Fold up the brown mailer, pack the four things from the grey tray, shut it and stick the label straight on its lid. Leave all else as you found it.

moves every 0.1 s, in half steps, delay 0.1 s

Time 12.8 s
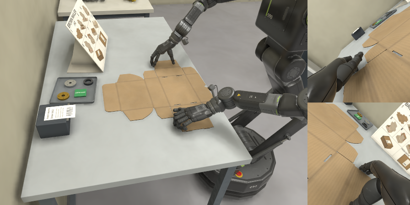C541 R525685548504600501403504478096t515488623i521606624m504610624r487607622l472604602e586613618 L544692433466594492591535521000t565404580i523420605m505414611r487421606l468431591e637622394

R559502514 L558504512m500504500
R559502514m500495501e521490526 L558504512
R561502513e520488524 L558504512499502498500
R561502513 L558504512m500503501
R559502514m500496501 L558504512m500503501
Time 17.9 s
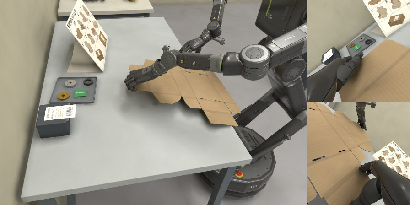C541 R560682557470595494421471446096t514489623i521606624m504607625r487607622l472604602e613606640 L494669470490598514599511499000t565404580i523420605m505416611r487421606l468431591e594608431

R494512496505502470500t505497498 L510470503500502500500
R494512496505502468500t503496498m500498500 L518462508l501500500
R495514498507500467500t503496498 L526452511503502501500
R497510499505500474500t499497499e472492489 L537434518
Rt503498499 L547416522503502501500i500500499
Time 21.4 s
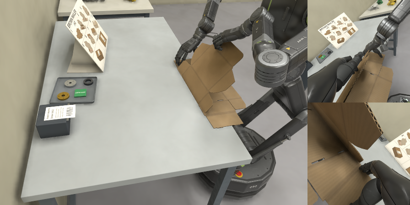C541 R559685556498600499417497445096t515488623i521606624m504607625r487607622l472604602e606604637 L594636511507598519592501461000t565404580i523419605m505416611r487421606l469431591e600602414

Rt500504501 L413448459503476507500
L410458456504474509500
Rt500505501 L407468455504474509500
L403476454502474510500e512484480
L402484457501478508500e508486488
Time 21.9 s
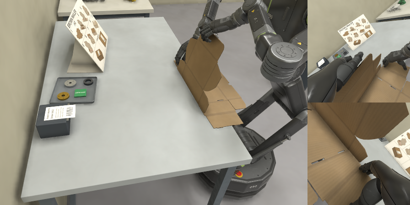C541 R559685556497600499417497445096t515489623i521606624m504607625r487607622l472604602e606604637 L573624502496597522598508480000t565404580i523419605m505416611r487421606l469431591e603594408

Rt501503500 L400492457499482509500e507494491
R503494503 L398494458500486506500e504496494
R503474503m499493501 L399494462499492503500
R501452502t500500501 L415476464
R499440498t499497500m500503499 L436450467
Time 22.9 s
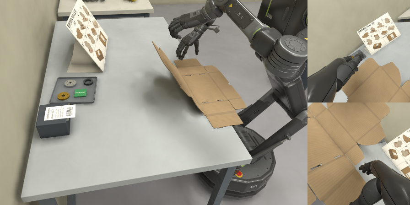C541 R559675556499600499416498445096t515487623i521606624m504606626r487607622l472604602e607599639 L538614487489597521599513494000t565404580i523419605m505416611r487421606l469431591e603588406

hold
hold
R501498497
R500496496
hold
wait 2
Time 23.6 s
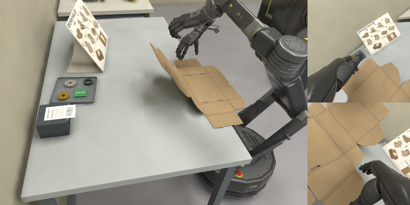C541 R559674556499600499416499445096t515488623i521606624m504606626r487607622l472604602e606599639 L538614487488597521599513494000t565404580i523419605m505416611r487421606l469431591e603588406

B498500500
B490496503
R504498499 B476491506
B465487509
B463487509
B470489507
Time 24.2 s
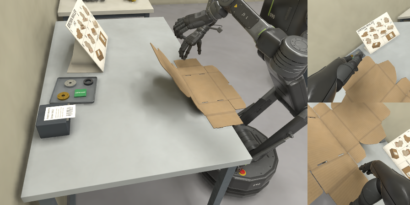C541 R566675559499600500417499444096t515488623i521606624m504606626r487607622l472604602e613599644 L545614489488597521599513495000t565404580i523419605m505416611r487421606l469431591e613587410

B485495504
hold
hold
hold
hold
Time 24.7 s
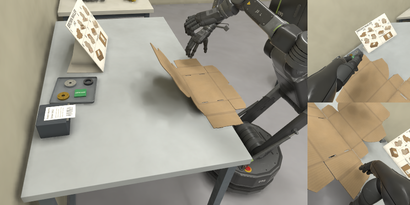C541 R572675562499600499418499443096t515488623i521606624m504606626r487607622l472604602e617600647 L553614492488597520599513497000t565404580i523419605m505416611r487421606l469431591e622588413

hold
hold
hold
hold
hold
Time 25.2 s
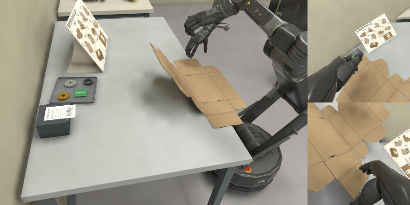C541 R573674562499600499418498443096t515488623i521606624m504606626r487607622l472604602e617599647 L554613493488597520599513497000t565404580i523419605m505416611r487421606l469431591e621588414

hold
hold
Lt506507505i499498506m500499501
Lt512534522i499491515m500495505r500497504l500499502
Lt497565538i498481518m500488510r500489511l501491510
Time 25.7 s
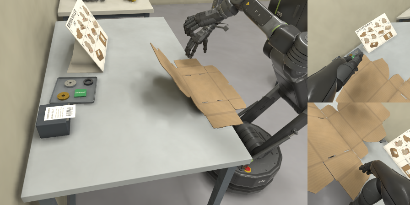C541 R573674562499600499418498443096t515488623i521606624m504606626r487607622l472604602e617599647 L554614493488597520599513497000t566405581i523419606m505416612r487421606l469431591e621588414

Lt461587539i498482513m499482512r501481514l502477514
Lt443576522i499487504m499488507r501478511l503472509
Lt457545506r501487505l503478501
Lt477521497m500496501
Lt491508498i500497499r500497500
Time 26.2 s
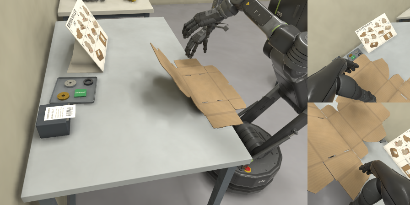C541 R573674562499600499418499443096t515488623i521606624m504606626r487607622l472604602e617599647 L554614493488597520599513497092t524505625i521397625m504398624r488396622l471401604e621588414

Ll500497498
hold
Rt517511503i501507497m500504499r500501500 Ll500498499
Rt546537498i502520490m500517497r499508497l499502499 Ll501501501
Rt559567481i504529482m500530490r498521491l496506496 Ll500501501
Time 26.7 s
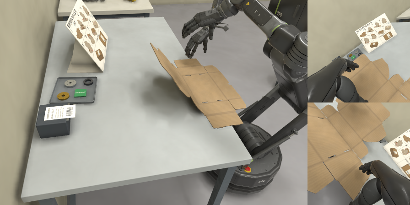C541 R573674562499600499418499443096t519489624i521607624m504607625r487607622l472604602e617599647 L554614493488597520599513497096t516512623i521396625m504394625r488393622l472395602e621588414

Rt539586460i505531476m500537481r497526486l492512490 Ll499500500
Rt498581455m500525485r496526482l491514488 Ll500499499
Ri502509491m500513490r497516486l492513487
Rt482521488i500501499m500506494r498506495l496505494
Rt492503500i496488511m500497503r500499501l498502497
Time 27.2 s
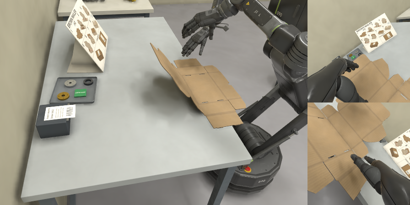C541 R573674562499600499418499443035t567596578i527643598m504648607r483640602l462619591e617599647 L554614493488597520599513497096t516512623i521396625m504394625r488393622l473398604e621588414

Rt495488508i490460527m499456520r501476516l500493505
Rt489474512i491428527m500409505r504426513l505460514
Rt478461508i496422514m502405466r507406477l513428495
Rt468456495i500448501m503442454r506430450l515432467
Rt476469495i500479497r504473454l504462459
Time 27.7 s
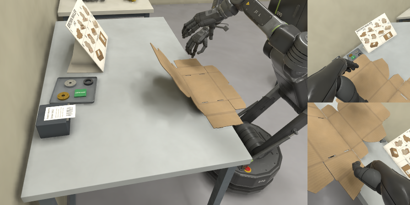C541 R573674562499600499418499443000t547577588i517572629m504561610r486567613l473575605e617599647 L554614493488597520599513497096t516512623i521396625m504394625r488393622l473399604e621588414

Rt485483496i500496499l504492472
Rt494495498i500496499m500499494r500500494l503500489
Rt498498499i500498499m500500495
Rt498498499i500498499l501500498
Rt498499498i500499500r500500499
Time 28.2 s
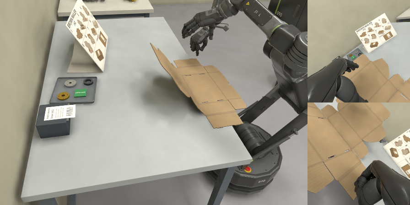C541 R573674562499600499418498443000t523545582i517549625m506543576r490540567l477538561e617599647 L554614493488597520599513497096t516512623i521396625m504394625r488393622l473399604e621588414

R504498499 L504500499500502500500
R514500497494500511500 L507518497496512500500
R528502494485500523500 L512542493489526500500
R538504492479498530500 L516556492487534501500
R539502491477498530500 L517556493487536501500
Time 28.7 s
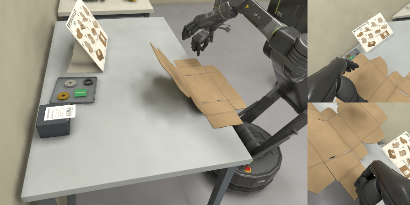C541 R575675562491600495418490443000t521545580i517548625m506543575r490540566l477538560e620599648 L554618492490598518598513488096t516512623i521396625m504394625r488393622l473399604e622589412

R539504491476498531500 L517556493487536499500
R538504492476498531500 L514558492487536499500
R538506492476498531500 L514558492487536499500
R537506490476498533500 L517560493487536499500t500498501i500501500m500503500r500502500l499498499
R539506489476496533500 L519566495489536500500e510514494
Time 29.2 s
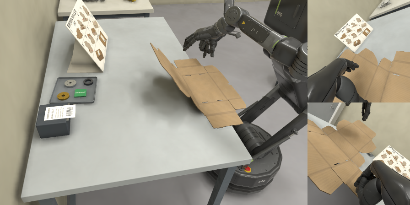C541 R583676559467591475426459447000t521545580i517548625m506543575r490540566l477538560e628602651 L558632491494599509590509457096t516512623i521396625m504394625r488393622l473399604e626594410

R537504490476496533500 L522576496491538499500m500502500r500502500e512518493
R537506490476498533500 L525586497493538498500i500497499
R534506489476498533500 L525594499497538499500
R534506489476498533500 L529600502499538498500
R534506489476498531500 L530602499497538499500
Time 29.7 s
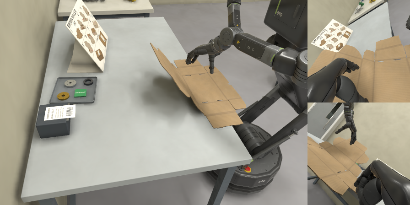C541 R591677557444571458443430457000t521545580i517548625m506543575r490540566l477538560e634612649 L564652490497600503571504430096t516510624i521400626m504396625r488396622l472398604e629600409

R534508489477498530500 L528598500497536499500
R536510488477498530500 L526598501497534499500
R537510479480498527500 L520586501499526498500e499532515
R538510466483498522500 L513574499500516500500e499528515
R542512443489498515500 L506558498500508500500
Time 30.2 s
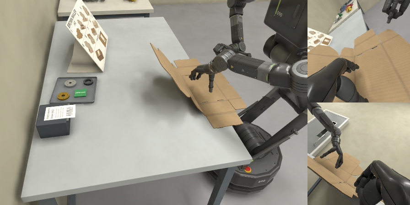C541 R600678553430545445464411472000t521545580i517548625m506543575r490540566l477538560e638625643 L570677491499600501547501412096t516510624i521400626m504396625r488396622l472398604e630610412

R543516423 L502544499
R545522412499500503500 L499526498
R539526414e515562440 Lt499499500
R530536422 Li500496499
R518546431 Lt500497501i501495499m500498501
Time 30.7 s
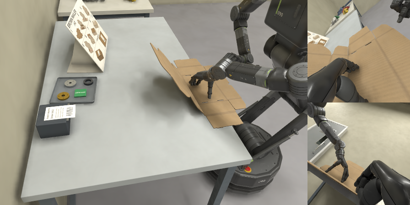C541 R611683535427537442471407477000t521545580i517548625m506543575r490540566l477538560e643641630 L571685491498600502544503410096t515512623i521400626m504397625r488396622l472398604e631614414

R508552439
R501550448 Li500499499m499497501
R484536459 Lt499496501
R469520469 Li500499500m499497501
R463498482
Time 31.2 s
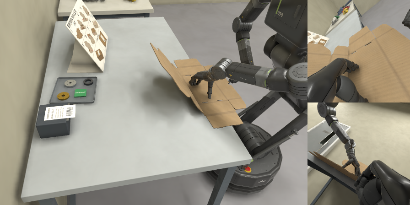C541 R613694521427536442471407477000t521545580i517548625m506543575r490540566l477538560e645652615 L571685491498600502544503410096t515511623i521399626m504397625r488396622l472398604e631614414

R469482491501500497500 Lt499496501
R478464498506500493500 Lm499497501
R486450497511500485500
R486442497514500482500 Lt499495501m499496501
R479442495514500482500
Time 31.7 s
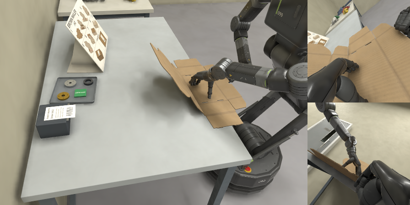C541 R607689518429543444467410473000t521545580i518546624m506543575r490540566l477538560e643650618 L571684491498600502544503410096t515511623i521397625m504397625r488396622l472398604e631614414

R469446493516500481500 Lm499496501
R464450490517500478500i499505502
R456454487518500476500i499506502
R451460485520500473500i499507502
R447468484521500472500i499506502 Lt500495501
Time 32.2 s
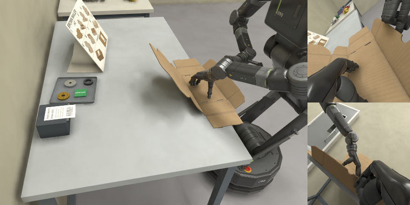C541 R601677517439562451451422461000t521544580i518545624m506543575r490540566l477538560e641645626 L571684491498600502544503410096t515510623i521396625m503396625r488396622l472398604e631614413

R444476483523500472500
R441486482523500472500
R440496483524500469500i499509503 Lm501498501
R440508483523500472500i498510503e419488467 Lm501499501
R442516484523500472500i498511503
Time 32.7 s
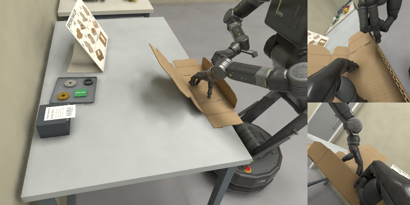C541 R589673513457583465435444448000t521544580i518544623m506543575r490540566l477538560e629644622 L571684491498600502545503411096t515510623i521396625m503395625r488396622l472398604e631614414

R460516490516500481500i498511503
Ri498510503 Lm501499501
Ri498510503
R496504501501502502500 Lm501500500
R511498506493502509500
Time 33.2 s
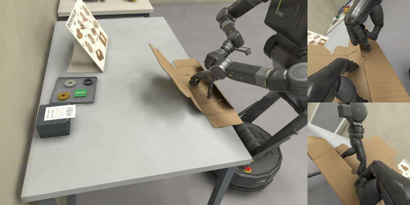C541 R583675511468591474429459443000t521544580i517548625m506543575r490540566l477538560e619641618 L570684491498600502545503411096t515510623i521396625m504395626r488396622l472398604e631614413

R530492512484502519500
R543492517480502525500i499506502
R548498518479502528500i499506501 Lm501500501
R547508516479502528500i499504501e574510525 Lm501501501
R545516517479502528500i500502501e567506519 Lt499495501
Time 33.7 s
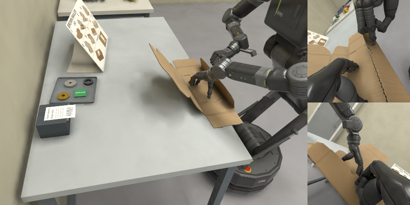C541 R590672514455581463437442449000t521544580i516553626m506543575r490540566l477538560e631644623 L570684491498600502545503411096t515510623i521396625m504395625r488396622l472398604e630614414

R538522526482500524500
R530524538483500522500i500498499 Lm502501501
R514522559487500516500i501494499
R500516577491500510500i500496499 Lm502502501
R486512591494500507500i501496499
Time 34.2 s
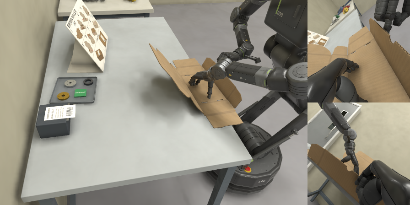C541 R598676521440564452450423460000t521544580i516552626m506543575r490540566l477538560e643642630 L570684491498600502545503411096t515510623i521396625m504395625r488396622l472398604e630614414

R484510590494500507500i500497499 Lt498495501
R488508563
R494504528i500499500 Lm502502502
hold
Lt498495501m502502502
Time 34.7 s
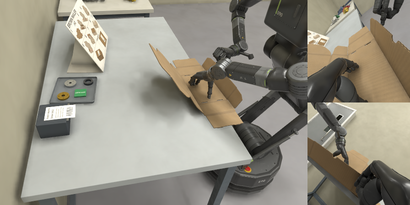C541 R596678539437559450454419463000t521544580i517548625m506543575r490540566l477538560e642630640 L570684491498600502545503411096t515511623i521396625m504396625r488396622l472398604e631614414

hold
Lm502503501
hold
R495502498
hold
hold
